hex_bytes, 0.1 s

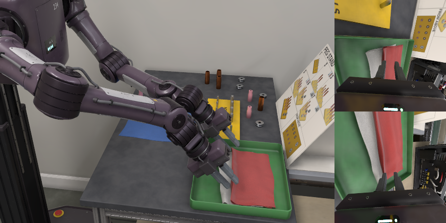R 171 715 825, 66 75 -11, 74 -67 -13, 20. L 199 714 997, 66 75 -11, 74 -67 -12, 23. Base. Camera 1604, 0 51 86, 100 1 0

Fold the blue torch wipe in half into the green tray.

7FD80079382A801800C6E7FE7FB7948217FE801C27800800800
